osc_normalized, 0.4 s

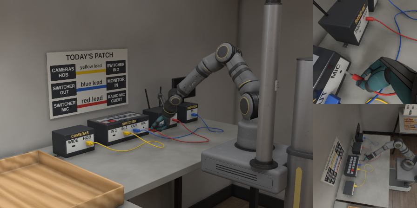R 605 -15 46, 62 50 -60, 0 -77 -64, 2, tips 15 29 104, 13 51 105, 6 38 53. Base. Camera -601 1242 522, 67 -71 -20, -73 -69 0

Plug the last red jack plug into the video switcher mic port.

[0.000, -0.006, 0.021, -0.002, -0.079, 0.133, 0.99, 0.000, 0.000, 0.000, 0.000, 0.000, 0.000, 0.000, 0.000, 0.000, 0.000, 0.000, 0.000]
